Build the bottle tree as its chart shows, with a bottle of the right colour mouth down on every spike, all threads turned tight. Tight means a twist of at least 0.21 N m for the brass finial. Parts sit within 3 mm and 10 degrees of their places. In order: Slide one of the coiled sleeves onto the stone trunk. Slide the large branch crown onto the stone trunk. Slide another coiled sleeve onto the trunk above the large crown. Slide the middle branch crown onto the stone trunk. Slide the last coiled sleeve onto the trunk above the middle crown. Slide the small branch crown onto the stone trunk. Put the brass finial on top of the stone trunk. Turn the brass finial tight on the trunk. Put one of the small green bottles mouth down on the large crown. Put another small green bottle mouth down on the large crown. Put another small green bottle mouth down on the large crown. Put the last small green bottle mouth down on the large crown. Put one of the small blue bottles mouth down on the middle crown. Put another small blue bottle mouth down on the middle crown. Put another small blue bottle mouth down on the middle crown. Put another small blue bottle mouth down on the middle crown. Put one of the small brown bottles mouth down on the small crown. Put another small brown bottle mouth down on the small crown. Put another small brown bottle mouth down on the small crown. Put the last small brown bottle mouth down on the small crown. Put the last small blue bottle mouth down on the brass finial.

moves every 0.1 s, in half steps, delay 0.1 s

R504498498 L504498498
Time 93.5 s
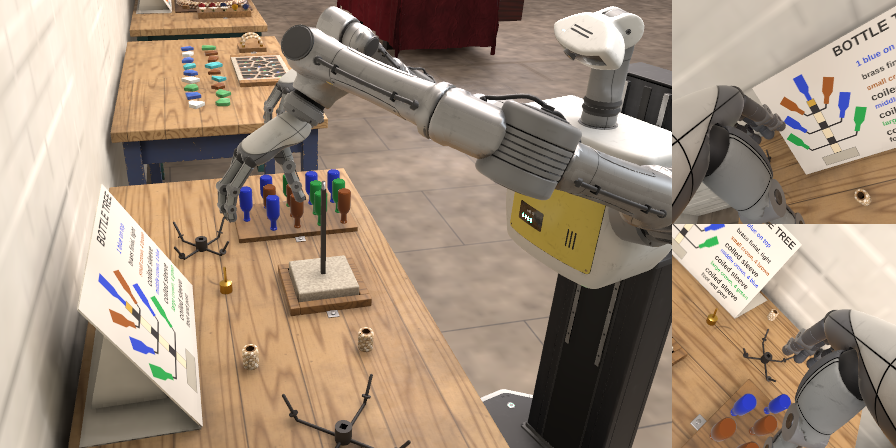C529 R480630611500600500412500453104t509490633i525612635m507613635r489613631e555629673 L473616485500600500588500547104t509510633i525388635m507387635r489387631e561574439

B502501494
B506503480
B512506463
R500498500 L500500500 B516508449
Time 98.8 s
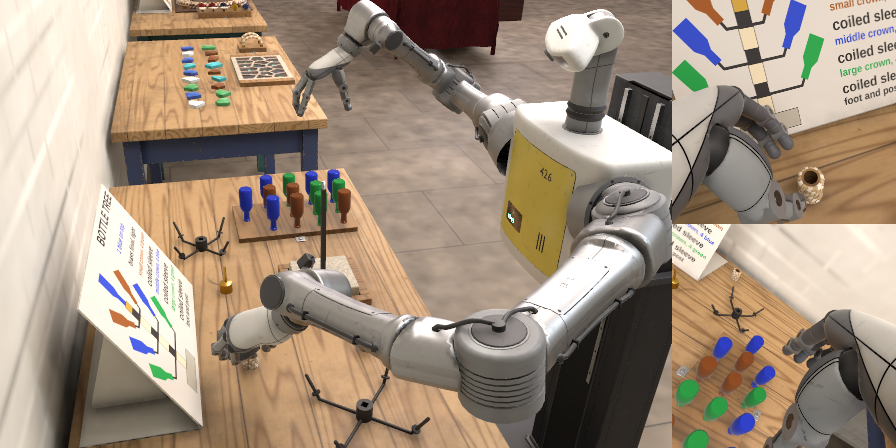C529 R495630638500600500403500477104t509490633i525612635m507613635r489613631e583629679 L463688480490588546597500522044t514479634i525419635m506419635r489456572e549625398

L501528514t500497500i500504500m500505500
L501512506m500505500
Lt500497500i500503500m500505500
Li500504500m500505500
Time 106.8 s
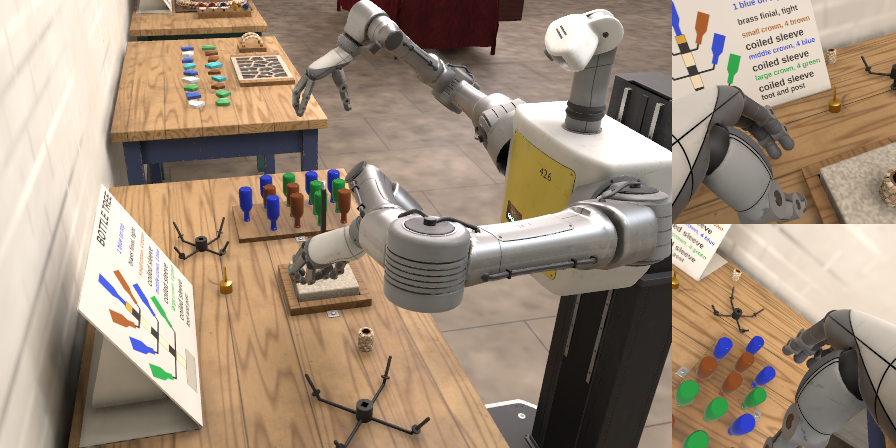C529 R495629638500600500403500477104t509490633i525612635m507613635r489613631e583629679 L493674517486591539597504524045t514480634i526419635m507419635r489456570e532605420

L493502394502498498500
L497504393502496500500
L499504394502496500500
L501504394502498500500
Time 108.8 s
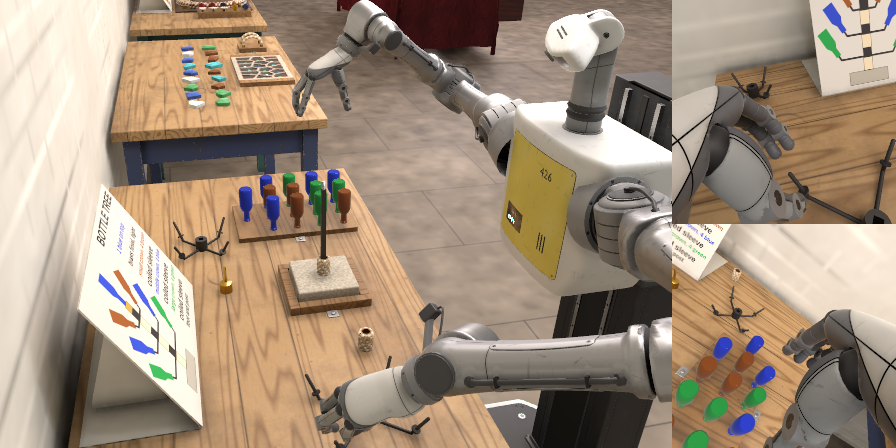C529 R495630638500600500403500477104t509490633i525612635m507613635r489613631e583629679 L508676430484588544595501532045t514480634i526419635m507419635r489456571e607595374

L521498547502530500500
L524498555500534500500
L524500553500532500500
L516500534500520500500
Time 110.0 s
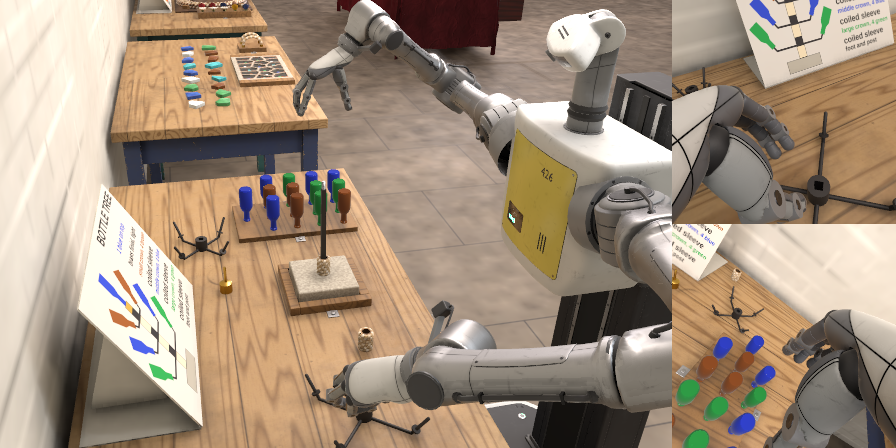C529 R495629638500600500403500477104t509490633i525612635m507613635r489613631e583629679 L514684446497588547600500506045t514480634i526419635m507419635r489456571e598599374

L501554530500500502500t501496500i500504500m500504500
L501534518t501497500i500504500m500504500
L501516508t500497500i500504500m500504500
Lt500497500i500504500m500504500
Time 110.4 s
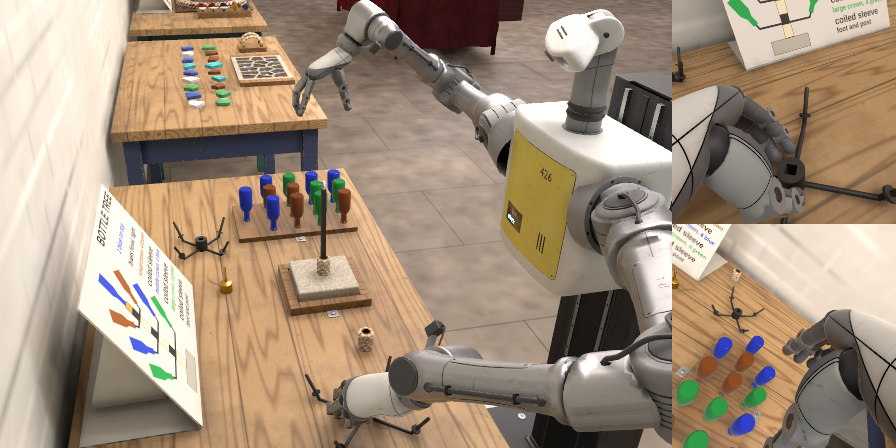C529 R495629638500600500403500477104t509490633i525612635m507613635r489613631e583629679 L514696453497588548600500506035t514475634i526424635m507424635r489456571e591610374

Lt500502500i500504500m500504500
Li500504500m500504500
Li500504500m500504500
Li500504500m500504500
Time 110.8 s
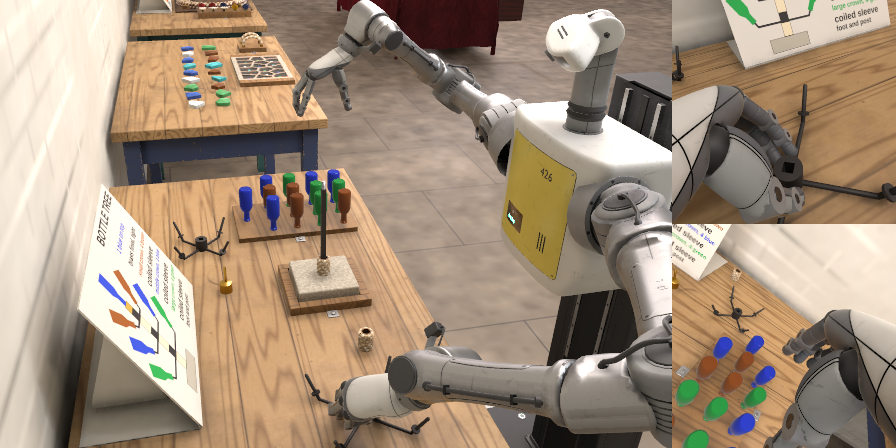C529 R495629638500600500403500477104t509490633i525612635m507613635r489613631e583629679 L513697454497588548600500506030t514475634i526429635m507429635r489456571e590610374

Li500504500m500504500
Li500504500m500504500
Li500504500m499504500
Li500504500m499500500
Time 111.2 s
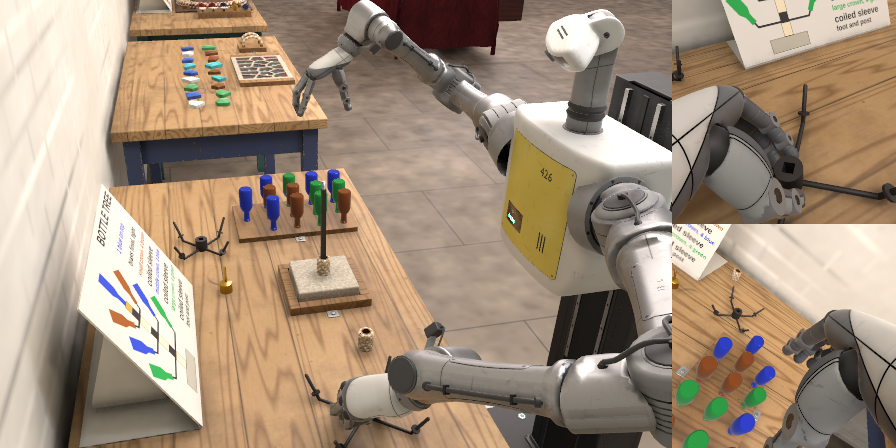C529 R495629638500600500403500477104t509490633i525612635m507613635r489613631e583629679 L513697453497588547600500506027t514476634i526434635m507433635r489456571e590610374

Li500505500
Li500503500
Lt501494499i499501499m500502499
L502494502t501490498i499503498m500504499r500500497
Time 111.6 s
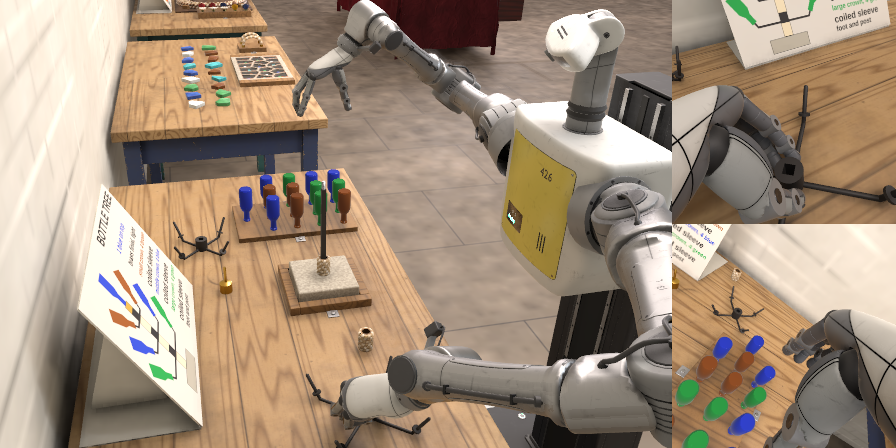C529 R495629638500600500403500477104t509490633i525612635m507613635r489613631e583629679 L513697454497588547600500506025t514477634i526438636m506434635r489456571e590610374

L498462511500498500500t501487498i498505498m500506499
L488428523500494500500t500491499m500504499r500500497
L477418543500488500500t500491498m500505498r500500497e472472511
L469424563500484500500t500490498i499506498r500500497e443482521
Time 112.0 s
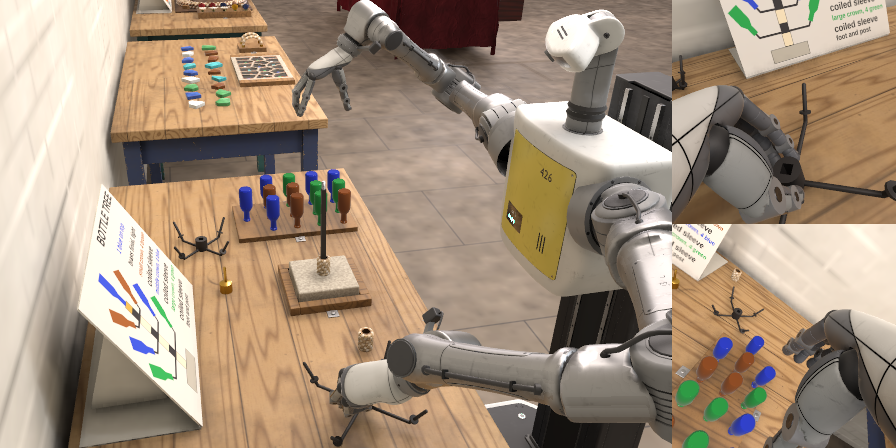C529 R495629638500600500403500477104t509490633i525612635m507613635r489613631e583629679 L512689456496588547600500508021t515473634i525437635m507435635r489456568e590607375

L465430574500482500500t500490498m500504498r500500497
L465432576500482500500t500490498r500499497
L467432577500484500500t500490498r500499497
L469432577500484500500t500490498r500499497
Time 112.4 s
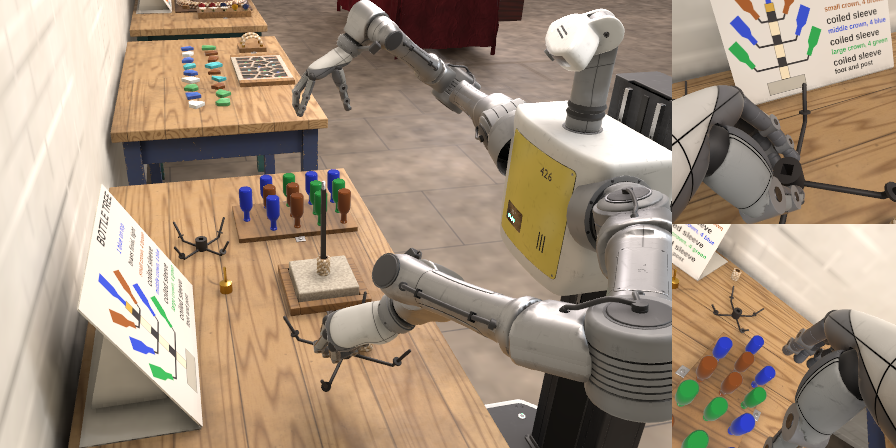C529 R495630638500600500403500477104t509490633i525612635m507613635r489613631e583629679 L504674471490588546598500522021t515474634i526438635m507436635r489456564e576605380

L472432578500482500500t500490498
L472432578500482500500t500490498r500499498e413468567
L476432580500484500500t500490498i499505498
L478430579498484500500t499490498r500499499
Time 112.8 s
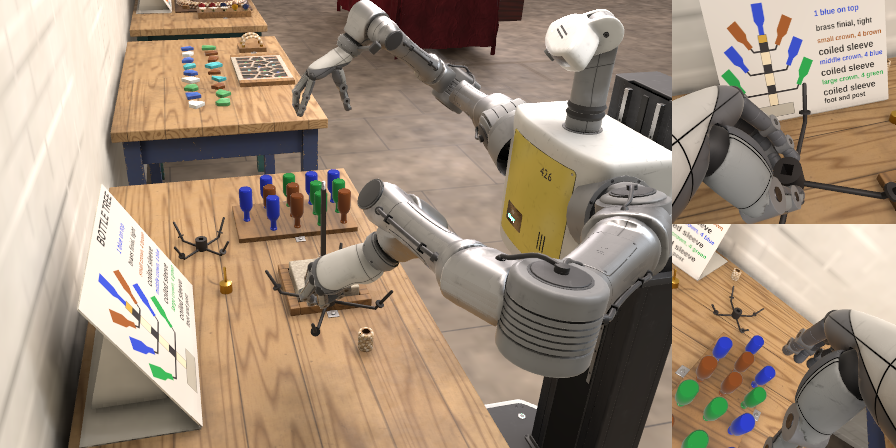C529 R495630638500600500403500477104t509490633i525612635m507613635r489613631e583629679 L497659488484588545594499534021t515474634i526438635m507436635r489455561e556600393

L480430579498482502500t499490498
L484432580500482502500t499490498
L489434583500484500500t499490498
L493436585500484500500t499490498
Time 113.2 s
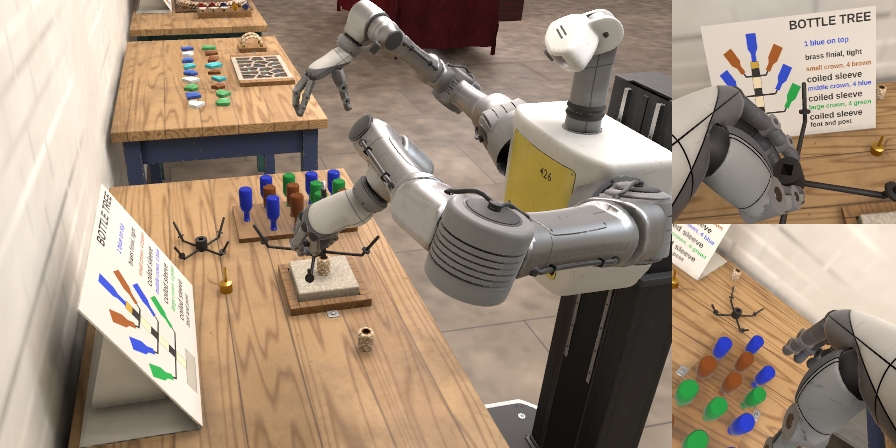C529 R495630638500600500403500477104t509490633i525612635m507613635r489613631e583629679 L492646503479588542589500545021t515474634i526438635m507436634r489454560e540591412

L497438586500482502500t499490498
L502442589500482502500t499490498
L511450594500484500500t499490498
L518462596500484500500t499490498
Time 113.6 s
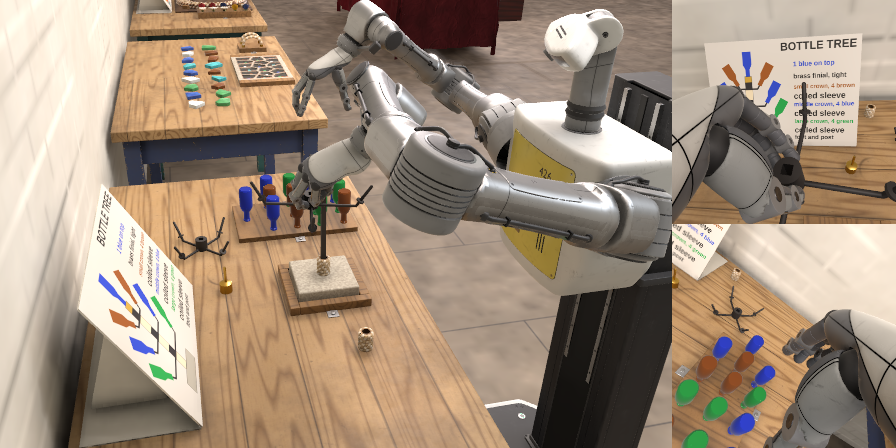C529 R495630638500600500403500477104t509490633i525612635m507613635r489613631e583629679 L490632525473588538582500558021t515474634i526438635m507436634r489454560e531581435

L528480597500482502500t499490498
L535494589500484502500t499490498
L526498554t499490498
L511498516t498490498i499504499
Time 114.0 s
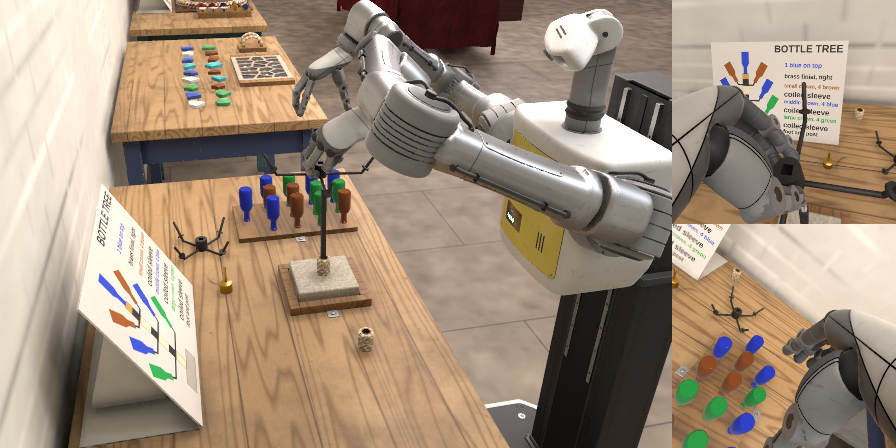C529 R495630638500600500403500477104t509490633i525612635m507613635r489613631e583629679 L494627546468588534573500568021t515474634i526437635m507436634r489454560e527575461

L503498495502500500500t498490498
L501498494t498490498
L502498498500500500500t498490498i499505498
L500504500491498494500t498490498e508482521
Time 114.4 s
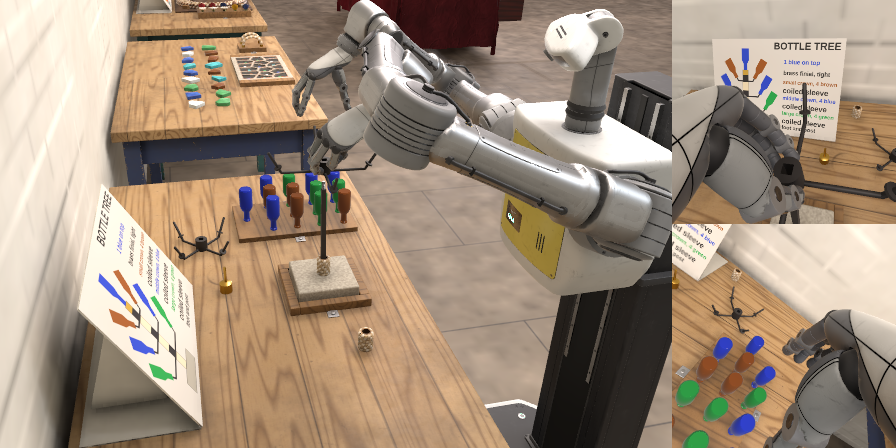C529 R495629637500600500403500477104t509490633i525612635m507613635r489613631e583629679 L495627548468588534573500569021t515473634i526437635m507436635r489454560e527575464

L500512498481496487500t498490498e512472534
L502520498486498490500t498490498e505490528
L502530498t498490498e496510513
L501532496t498490498
